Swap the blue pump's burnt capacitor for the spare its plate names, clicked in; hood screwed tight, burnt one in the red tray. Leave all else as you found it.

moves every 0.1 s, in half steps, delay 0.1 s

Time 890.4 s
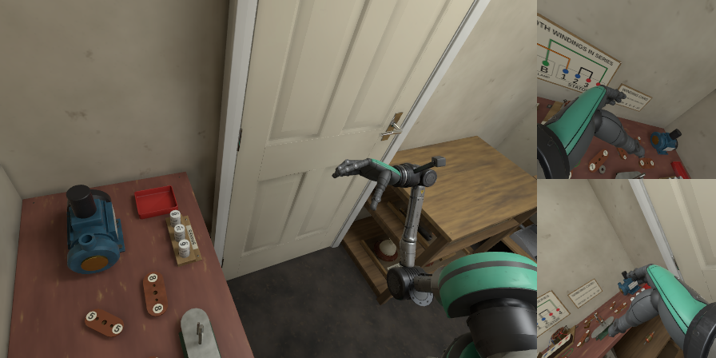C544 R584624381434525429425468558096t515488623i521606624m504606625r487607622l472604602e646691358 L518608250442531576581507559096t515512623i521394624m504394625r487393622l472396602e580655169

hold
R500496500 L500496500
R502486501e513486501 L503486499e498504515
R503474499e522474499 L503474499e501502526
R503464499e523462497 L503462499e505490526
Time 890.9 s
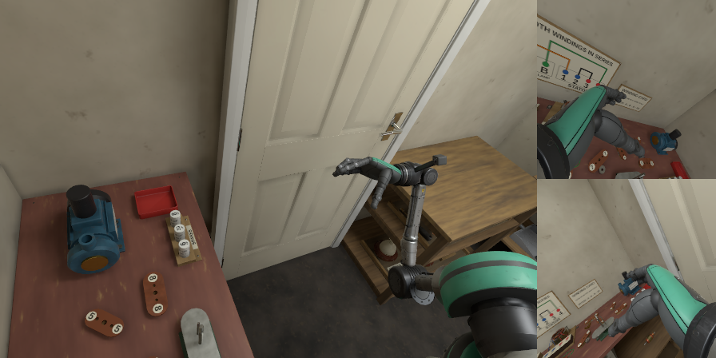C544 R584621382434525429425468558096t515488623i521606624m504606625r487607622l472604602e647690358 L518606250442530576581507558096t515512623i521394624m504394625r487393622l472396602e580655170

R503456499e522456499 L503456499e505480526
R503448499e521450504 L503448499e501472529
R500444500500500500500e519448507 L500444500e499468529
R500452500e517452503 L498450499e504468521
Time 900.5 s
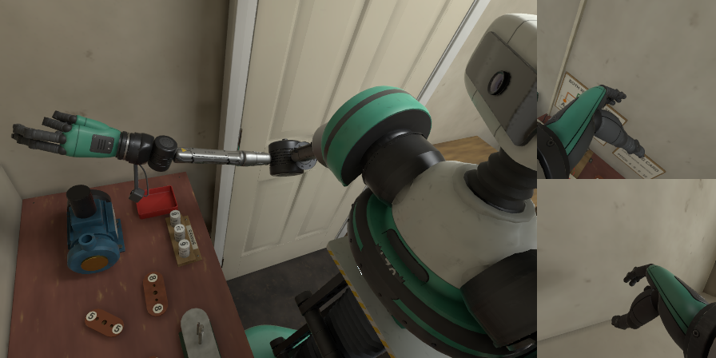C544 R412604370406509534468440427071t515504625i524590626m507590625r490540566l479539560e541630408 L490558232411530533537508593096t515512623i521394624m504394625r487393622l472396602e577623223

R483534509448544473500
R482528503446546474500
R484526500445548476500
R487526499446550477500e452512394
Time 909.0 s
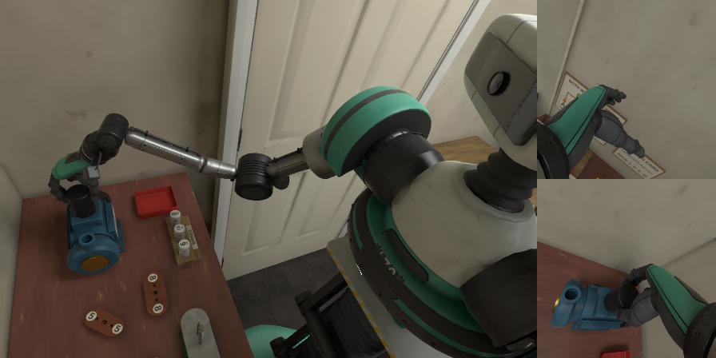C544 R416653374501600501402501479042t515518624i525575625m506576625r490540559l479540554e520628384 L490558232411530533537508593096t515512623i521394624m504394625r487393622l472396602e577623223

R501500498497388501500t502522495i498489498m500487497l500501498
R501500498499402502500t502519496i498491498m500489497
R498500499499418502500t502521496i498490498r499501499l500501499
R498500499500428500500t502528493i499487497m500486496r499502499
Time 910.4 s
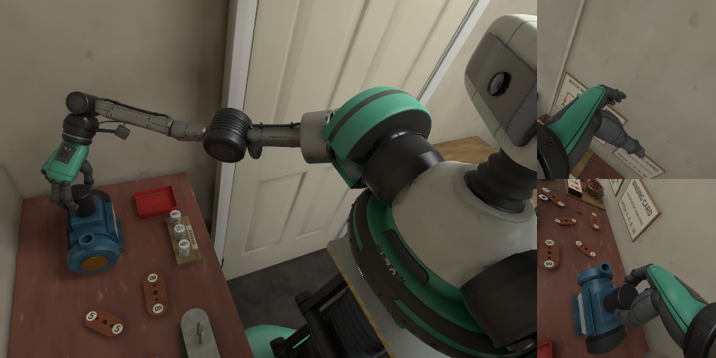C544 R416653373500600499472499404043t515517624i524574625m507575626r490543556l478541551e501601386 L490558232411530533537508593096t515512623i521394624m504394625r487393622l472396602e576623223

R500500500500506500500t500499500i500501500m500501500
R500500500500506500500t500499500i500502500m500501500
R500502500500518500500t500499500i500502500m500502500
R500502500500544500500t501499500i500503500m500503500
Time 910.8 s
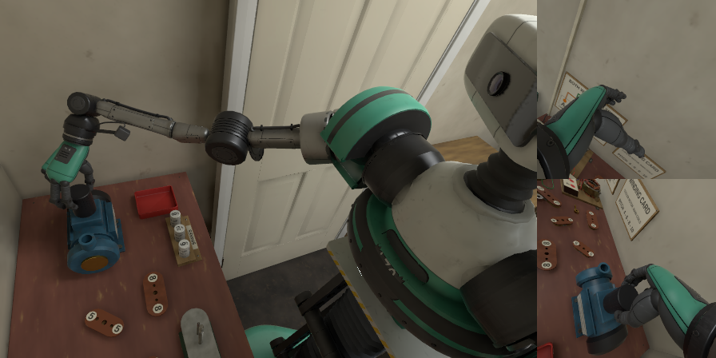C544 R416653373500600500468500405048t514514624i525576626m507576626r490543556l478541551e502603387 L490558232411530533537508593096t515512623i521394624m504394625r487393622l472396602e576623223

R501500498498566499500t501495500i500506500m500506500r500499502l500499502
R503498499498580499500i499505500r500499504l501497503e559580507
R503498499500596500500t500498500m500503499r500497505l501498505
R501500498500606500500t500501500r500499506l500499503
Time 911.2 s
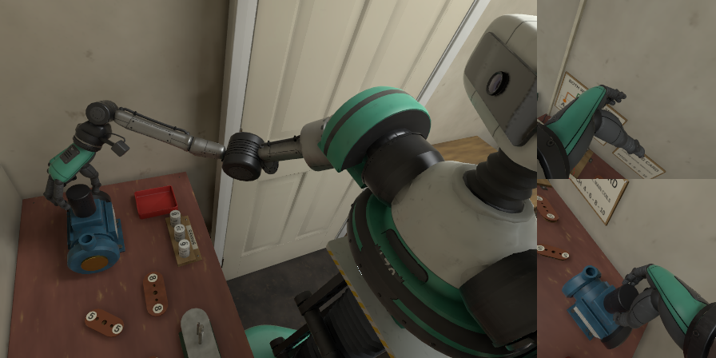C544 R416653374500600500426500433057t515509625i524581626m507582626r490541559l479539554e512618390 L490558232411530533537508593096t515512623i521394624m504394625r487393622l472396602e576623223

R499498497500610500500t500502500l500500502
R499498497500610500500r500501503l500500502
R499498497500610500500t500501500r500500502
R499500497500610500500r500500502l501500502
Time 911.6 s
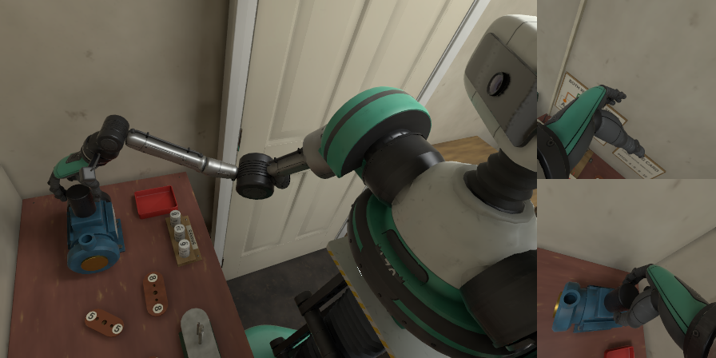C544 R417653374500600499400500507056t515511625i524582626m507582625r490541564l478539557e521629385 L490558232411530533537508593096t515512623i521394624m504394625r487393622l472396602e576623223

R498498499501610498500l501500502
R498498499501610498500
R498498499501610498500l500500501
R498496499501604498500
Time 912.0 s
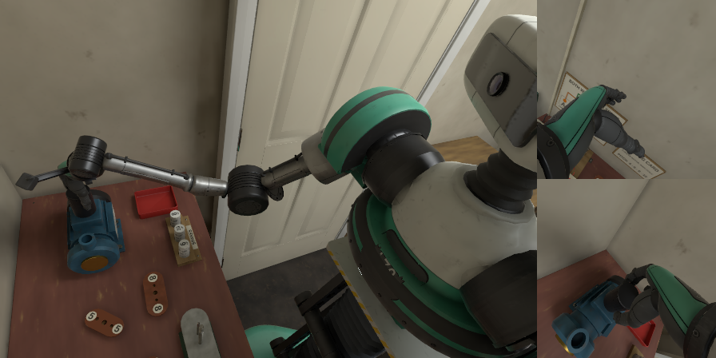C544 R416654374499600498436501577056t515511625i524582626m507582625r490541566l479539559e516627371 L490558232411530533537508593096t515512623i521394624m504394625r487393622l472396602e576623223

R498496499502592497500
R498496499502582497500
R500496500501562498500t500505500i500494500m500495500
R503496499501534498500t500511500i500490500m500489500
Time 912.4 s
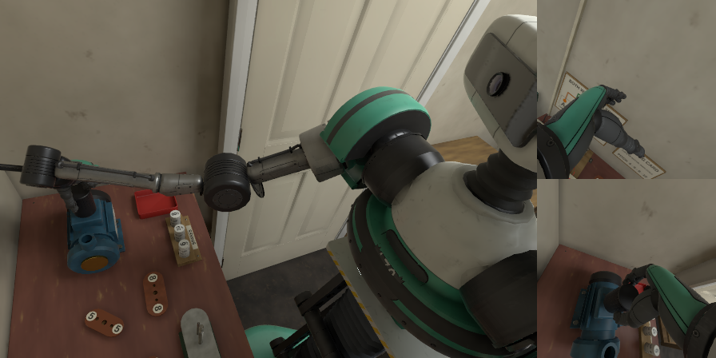C544 R416654374500600499497501600056t515511625i524582626m507582625r490541566l479539559e504611360 L490558232411530533537508593096t515512623i521394624m504394625r487393622l472396602e576623223

R502498501500498500500t500509499i500496499m500496499
R500498500500460500500t501522495i499490498m499491497r500500497l501501498
R501498498500438500500t503536489i498484496m499485495
R503498499502424501500t503538488i498481496m499483495r500500497l501500497
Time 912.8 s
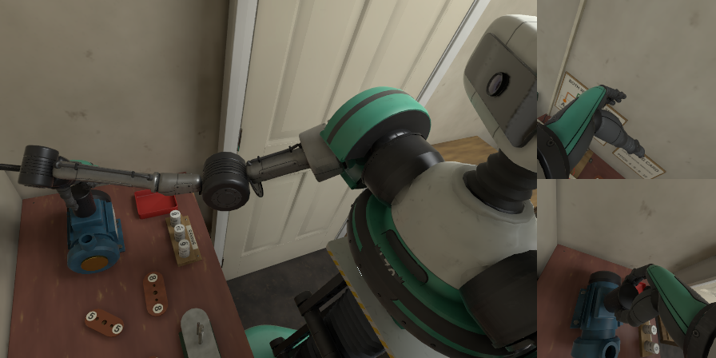C544 R416654374500600499486501599044t515518624i524577625m506577625r490541564l479539558e503610359 L490558232411530533537508593096t515512623i521394624m504394625r487393622l472396602e576623223

R502498501502408501500t503538487i498478495m500480494r500500497l500500498
R502498501500394500500l500500498
R502498501500388500500r500500497l500500498
R503500499499386502500l501501498e542530574
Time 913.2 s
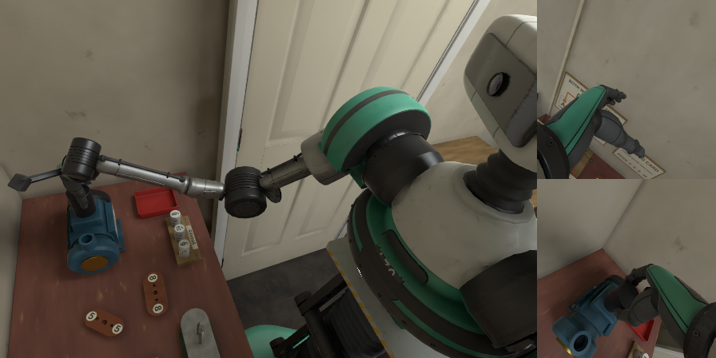C544 R416653374501600500426501567043t516519624i524576625m506577625r490541561l479540555e515626368 L490558232411530533537508593096t515512623i521394624m504394625r487393622l472396602e576623223

R503500499499386502500r500501497l501501498
R501500498499388502500
R500500500499388502500t502536488i498479495r500501497l500500498
R500500500498388499500
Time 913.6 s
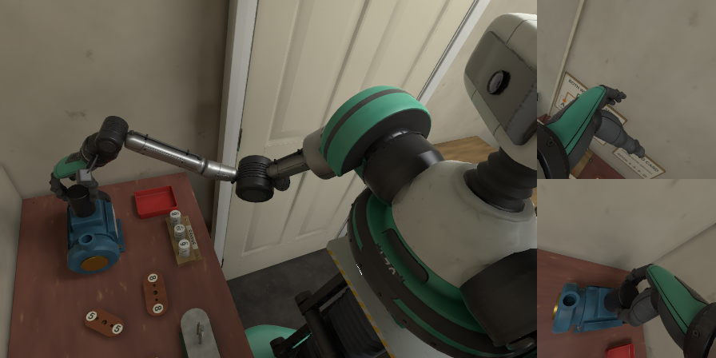C544 R416653374500600501400500491043t515519624i524576625m506577625r490541558l479541553e520629383 L490558232411530533537508593096t515512623i521394624m504394625r487393622l472396602e577623223

R500500500498388499500t503535489i498480496m500481495l500501498
R500500500497394501500
R500500500499408502500t504534490i498482496m500483495r499501499l500501499
R500500500499422502500t504533490i498483496
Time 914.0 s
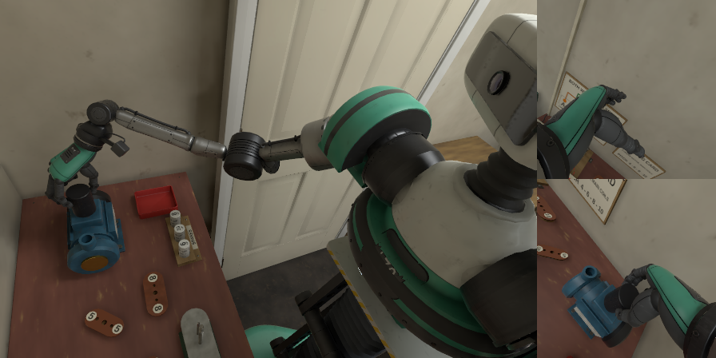C544 R416653374500600500437500423043t514518624i524576625m507577625r490542556l479542551e512618390 L490558232411530533537508593096t515512623i521394624m504394625r487393622l472396602e577623223

R500500500500434500500t502522495i499489498m499489497r500501500
R500498500500458500500t500505500i500497500m500497500r501500500
R500500500500490500500t499500500i500501500m500501500
R500500500500528500500t500499500i500502500m500502500r500499500
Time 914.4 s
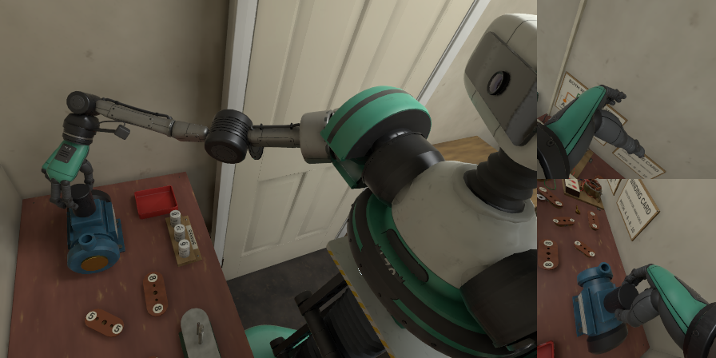C544 R416653374500600500471500404045t514516625i524576625m506577625r490542556l478542551e502602387 L490558232411530533537508593096t515512623i521394624m504394625r487393622l472396602e577623223

R500500500500556500500i500503500m500503500
R503500499499568502500t501499500i500503500m500503500
R503500499499584502500t501493499i500506500m500506500r500499502l500499502e561582507
R501500498498602499500i500504500m500504500r500499503l500499503
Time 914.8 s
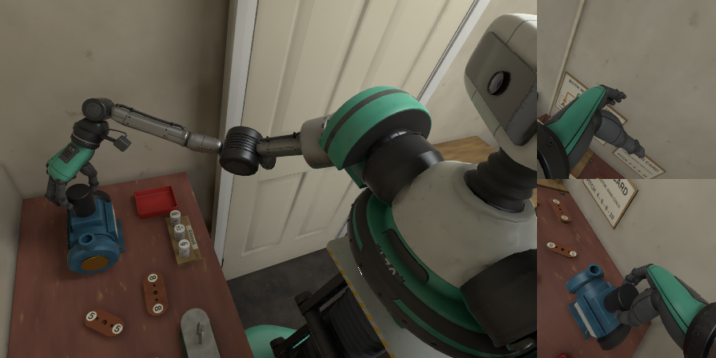C544 R416653374500600500435500424050t514514624i524579625m506580625r490541556l478542551e510615390 L490558232411530533537508593096t515512623i521394624m504394625r487393622l472396602e577623223

R499500497498610499500t501497500i500502500m500501500r500499507l501497504
R499498497500612500500t501501500l501499505
R499500497500612500500
R498500499500612500500t500502500r500500502l500500503
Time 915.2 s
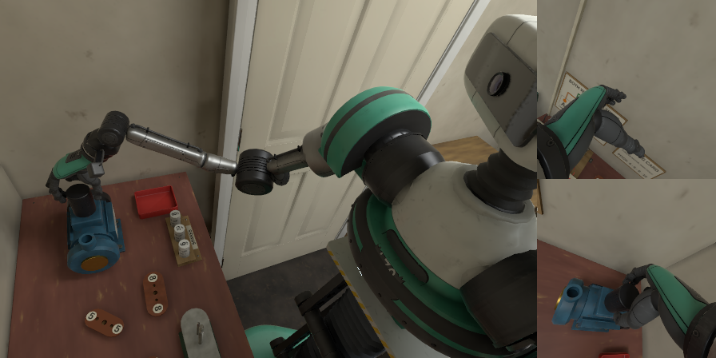C544 R416653374500600499400500494057t515510624i524582625m506582625r490540563l479539556e520627387 L490558232411530533537508593096t515512623i521394624m504394625r487393622l472396602e576623223

R497500501501612498500r500500502
R498498499502614497500l500500502
R498498499504614498500r500500502l500500502
R498498499503612499500
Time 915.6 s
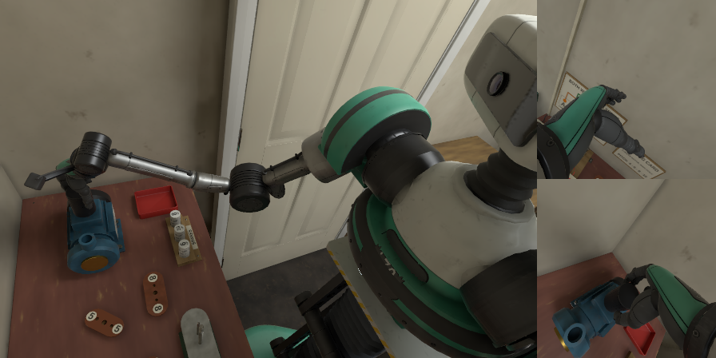C544 R416653374500600498428501570056t515512624i524582625m506582625r490540565l479539559e517628374 L490558232411530533537508593096t515512623i521394624m504394625r487393622l472396602e576623223

R500498500503600499500
R500496500502586497500
R500496500501574498500t500503500i500497500m500497500
R502496501501550498500t500509500i500492500m500492500
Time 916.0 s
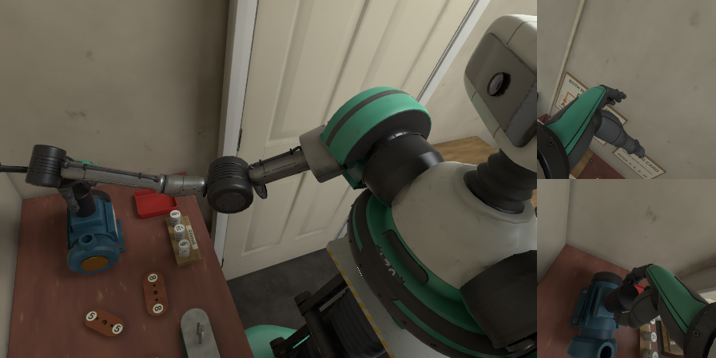C544 R416653374500600499490501599056t515512624i524582625m506582625r491540566l479539560e505614361 L490558232411530533537508593096t515512623i521394624m504394625r487393622l472396602e576623223

Rt500504500i500498500m500498500
R502500501500478500500t501516498i499493499m500493498r500500498l500500498
R500500500500446500500t502529493i498487498m500487496r500500497
R503500499500430500500t503538488i498481496m499481494l501500497
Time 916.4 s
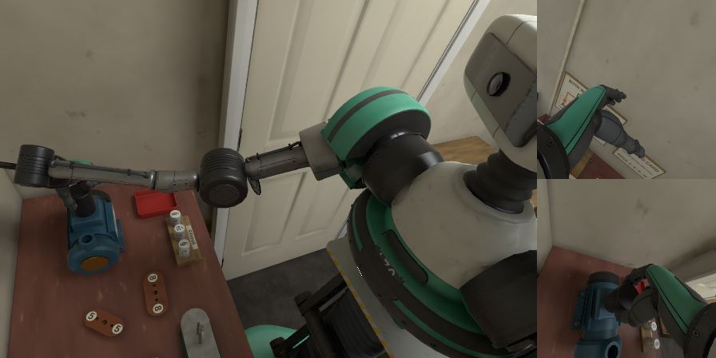C544 R416653374500600500493500600045t516518624i524577625m506578625r491540565l479539559e502607359 L490558232411530533537508593096t515512623i521394624m504394625r487393622l472396602e576623223

R502500501500416500500r500500497
R502500501500400500500t502538487i498480495m499479494r500500497l501501497
R503500499500390500500
R503500499499386502500r500500497l500500498e548540576
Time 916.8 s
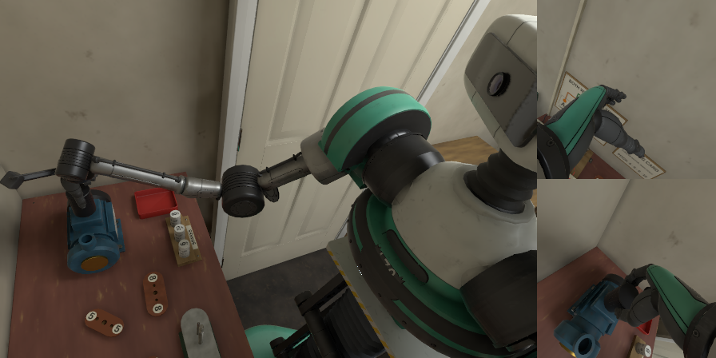C544 R416653374501600500434501575042t516519624i524576625m505577625r491540561l479540556e513624367 L490558232411530533537508593096t515512623i521394624m504394625r487393622l472396602e576623223

R502500501499386502500l500500498
R502500501499386502500r499500497l500500498
R500500500499388502500
R500502500499388502500t502537488i498480496m501480494r500501498l500501498
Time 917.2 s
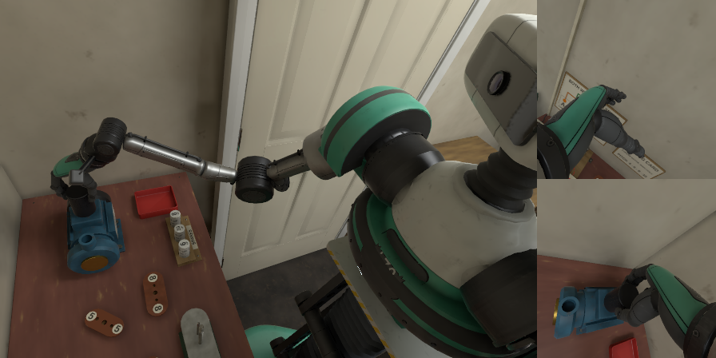C544 R416653374501600500400501501042t515519624i524576625m505577625r490540558l479540553e520629382 L490558232411530533537508593096t515512623i521394624m504394625r487393622l472396602e577623223

R500502500499386502500
R500500500500388500500t502536488i498481496m501481494
R500500500498400499500t502535489i498483496r499501499l500501499
R498502499497414501500t503533490m500482495
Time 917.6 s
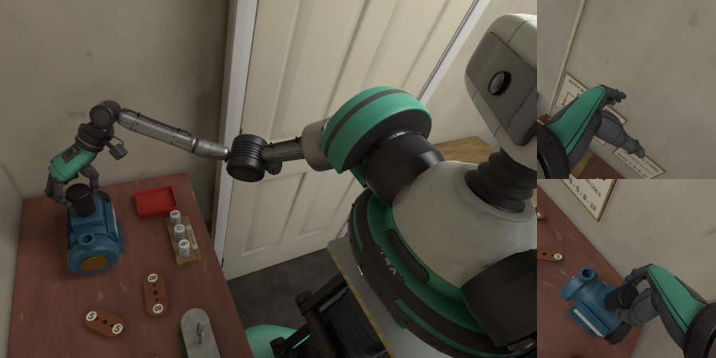C544 R416653374500600501431501428043t514519624i524576625m506577625r491541557l479541552e514620391 L490558232411530533537508593096t515512623i521394624m504394625r487393622l472396602e577623223

R498502499499424502500t502528492i499486497m500485496
R500500500499448502500t501513498i500494499m500494499r501500500
R500500500500474500500t499500500i500501500m500501500l500499500
R500500500500490500500t500499500i500502500m500501500
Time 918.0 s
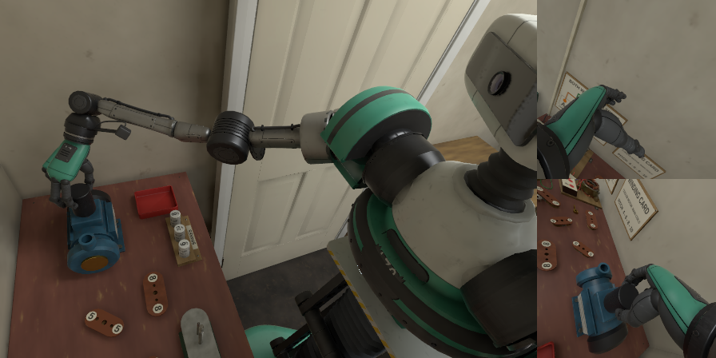C544 R416652374500600499470499405044t514517624i524576625m506577625r490541556l478542551e503604388 L490558232411530533537508593096t515512623i521394624m504394625r487393622l472396602e577623223

Ri500502500m500502500
Rt500499500i500502500m500502500
Rt500497500i500504500m500505500r500499501l501500501
Rt500493500i500505500m500506500r499499504l501499503
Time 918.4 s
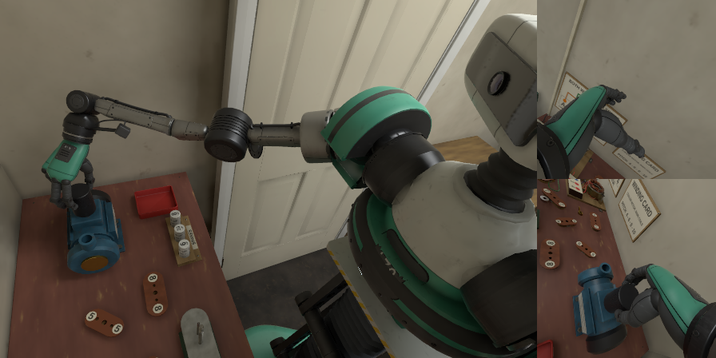C544 R417653374500600500473499404049t514515624i524578625m506580625r491541556l478541551e501601387 L490558232411530533537508593096t515512623i521394624m504394625r487393622l472396602e577623223

R498500499500518500500t500495500i500503500m500503500r499499503
R498500499500544500500t501498500m500499500r499500506l500499505
R502500501500562500500t501501500l500499504
R503500499500574500500r500499503l500499504e557578514
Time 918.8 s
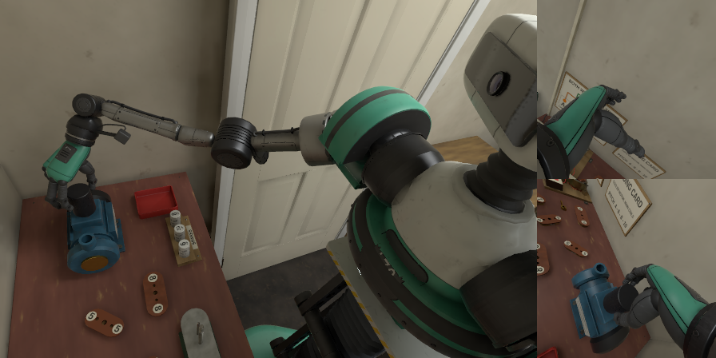C544 R416653374500600500453500412057t515510624i524582625m506583625r490540562l478540556e505608389 L490558232411530533537508593096t515512623i521394624m504394625r487393622l472396602e577623223

R501500498498592499500r500500502
R501498498498606499500r500500502l501500502
R499498497500610500500
R499498497500612500500r500500502e525540459
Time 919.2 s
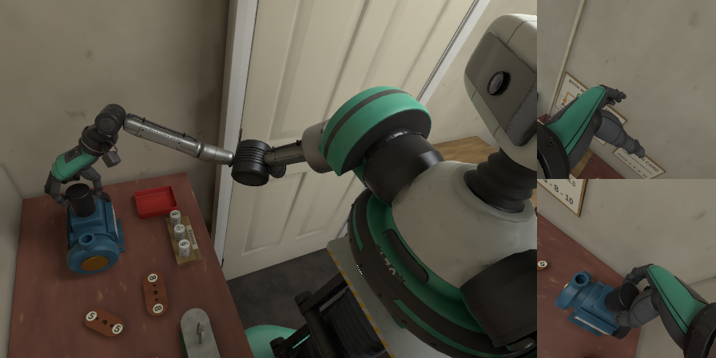C544 R417653374501600500407500462056t515511624i524582625m506582625r490540565l479539559e517623391 L490558232411530533537508593096t515512623i521394624m504394625r487393622l472396602e577623223

R499498497500612500500
R499498497500612500500
R498498499501612498500
R498498499501614498500
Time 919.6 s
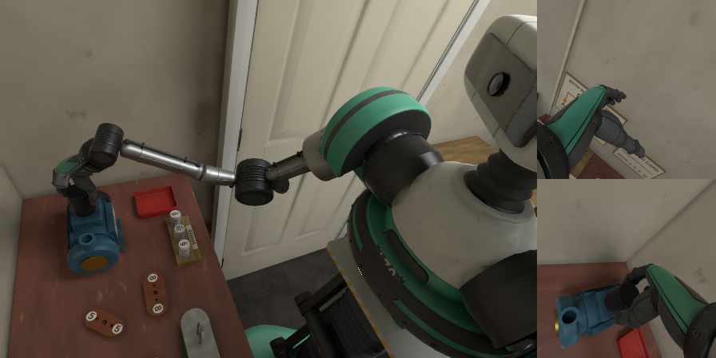C544 R417653374500600498409500542056t515511624i524582625m506582625r490540566l479539559e520629381 L490558232411530533537508593096t515512623i521394624m504394625r487393622l472396602e576623223

R497498498503614499500
R497496498503606499500
R498496499502594497500
R500496500502584497500
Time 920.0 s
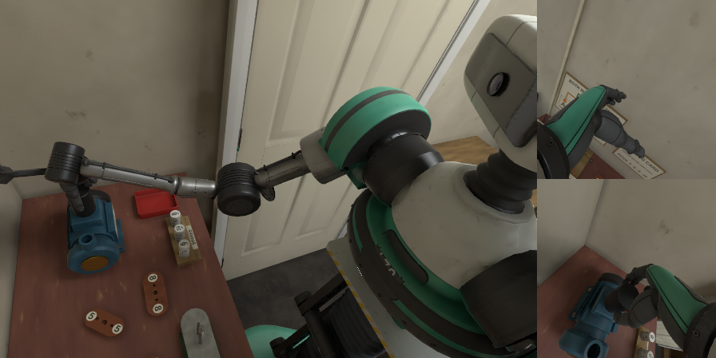C544 R416653374499600499467501594056t515511624i524582625m506582625r490540566l479539559e510621365 L490558232411530533537508593096t515512623i521394624m504394625r487393622l472396602e576623223

R500496500501566498500t500505500i500495500m500495500
R503496499500538500500t500511500i500489500m500489500
R503498499500502500500t500508499i499496500m500496499r500500499
R500498500500462500500t501521496i499491498m500491497r500500497l500500498
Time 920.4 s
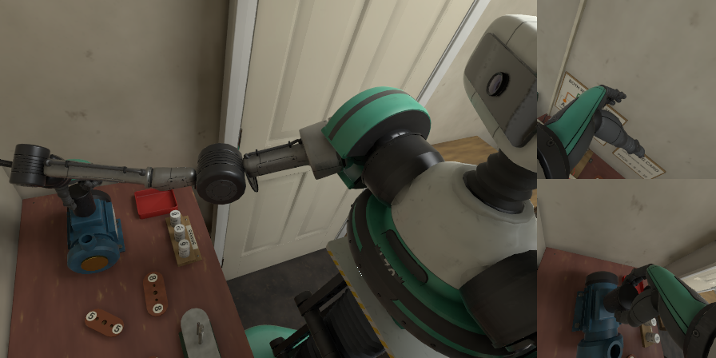C544 R416653374500600500505500600046t515516624i524577625m506577626r490540566l479539559e500604359 L490558232411530533537508593096t515512623i521394624m504394625r487393622l472396602e576623223

R501498498500436500500t503534490i498484497m500485495l500500497
R503498499500422500500t503538488i498481496m500482494r500500497l501500497
R500498500500406500500t503538487i498479495m499480494r500500497l501501497e557576556
R500500500500394500500r500500497
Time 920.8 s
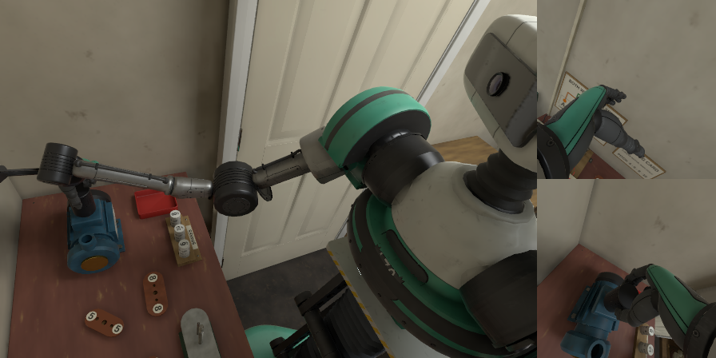C544 R416653374500600499458501591043t516519624i524577625m506577625r490540563l479539556e508619363 L490558232411530533537508593096t515512623i521394624m504394625r487393622l472396602e576623223

R503500499500388500500t503538487r500500497l500500498
R503500499499388502500r500500497l500500498
R501500498499388502500
R501500498499388502500t502536488m501481494r500501498l500501498
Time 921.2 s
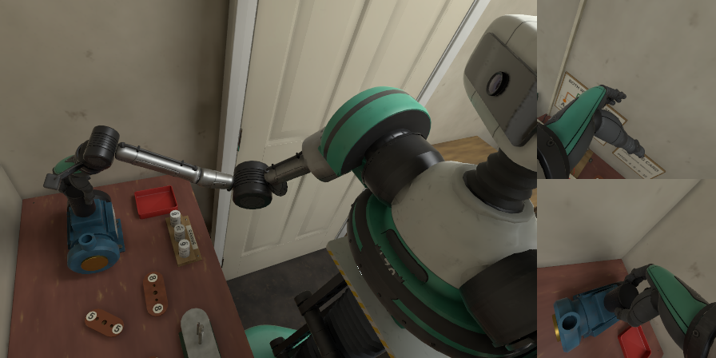C544 R416653374500600500405500532042t516519624i524576625m505576625r490540559l479540554e519629377 L490558232411530533537508593096t515512623i521394624m504394625r487393622l472396602e576623223

R501500498499388502500
R501500498500388500500t503535489i498481496r500501498l500501498
R500500500498388499500
R500500500497394501500t504533489i498482496m500482494r500501499l500501499
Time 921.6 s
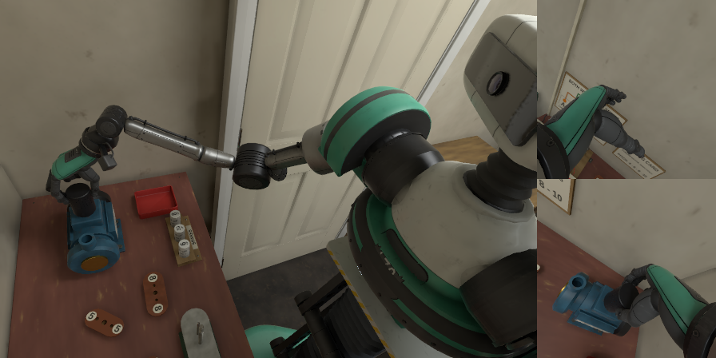C544 R416652374500600501412501452042t514519624i524576625m506577625r490541557l478541552e518625390 L490558233411530533537508593096t515512623i521394624m504394625r487393622l472396602e576623223

R501500498497408501500t504533490m500483495r499502499
R499500497500418500500t503532490
R500500500500434500500t502520496i499490499m500490498r500501500
R501500498499460502500t500504500i500498500m500498500r501499500
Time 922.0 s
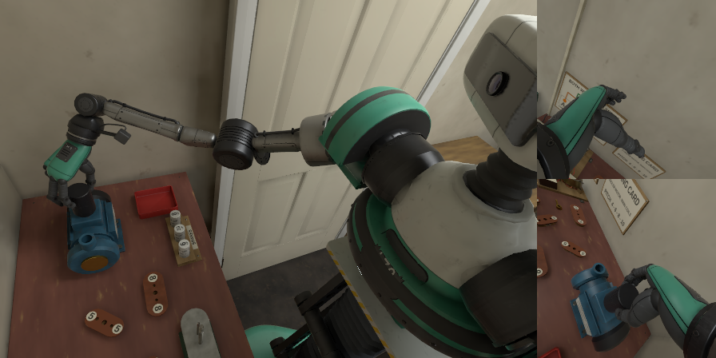C544 R416652374501600500461500408043t514518624i524576625m506576625r490542556l478542551e506609389 L490558232411530533537508593096t515512623i521394624m504394625r487393622l472396602e576623223

R501500498499492502500t500499500i500501500m500501500
R501500498500530500500i500502500m500502500r500499500
R501500498500558500500t500500499i500503500m500503500
R503500499500570500500t501499500i500503500m500503500
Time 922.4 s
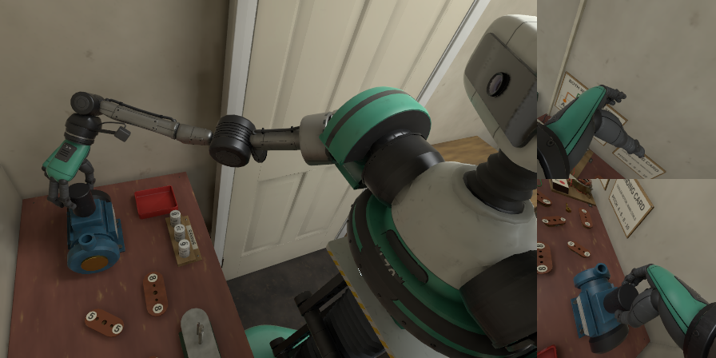C544 R416652374500600500457500410048t513515624i525577625m506578625r491541556l478542551e504607389 L490558232411530533537508593096t515512623i521394624m504394625r487393622l472396602e576623223

R501500498500586500500t501494500i500506500m500505500r500499502l500499501
R499500497500604500500t501495500i499503500m500503500r500499506l500499503e558568500
R501500498500612500500t501497500m500501500r500499505l500499503
R500498500500612500500t501500500l501499506
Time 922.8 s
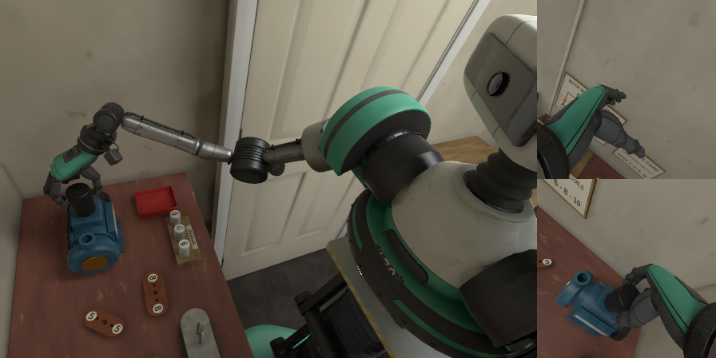C544 R416653374501600500410501456057t514510624i524582625m506582625r491540560l478541553e516622392 L490558232411530533537508593096t515512623i521394624m504394625r487393622l472396602e576623223

R498498499500612500500t500501500r500500502l500500503
R498498499500612500500r500500502l500500503
R498498499500612500500l500500502
R497498501503614499500r499500503l501499503
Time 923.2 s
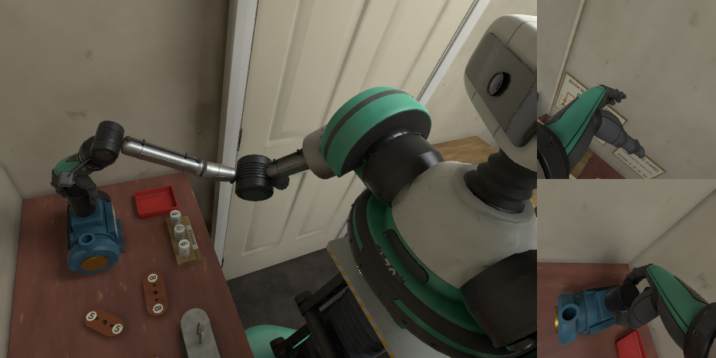C544 R417652374500600498407501536056t515511624i524582625m506582625r491540563l478540557e520629383 L490558232411530533537508593096t515512623i521394624m504394625r487393622l472396602e576623223

R498498499503614499500
R498498499501610498500r500500502
R500498500501598498500
R499496502502586497500
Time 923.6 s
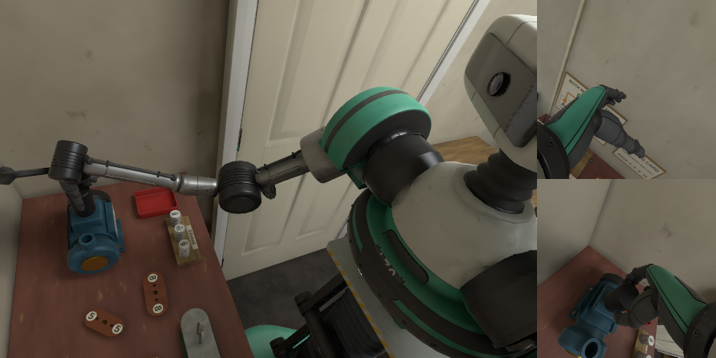C544 R416653374499600498462501593056t515511624i524582625m506582625r490540566l479539560e511622367 L490558232411530533537508593096t515512623i521394624m504394625r487393622l472396602e576623223

R501496503501574498500t500504500i500497500m500497500
R503496499501546498500t500509500i500491500m500491500
R503498499501514498500t500505500i500498500m500498500
R500498500500474500500t501517498i499492499m500493498r500501498l500500498
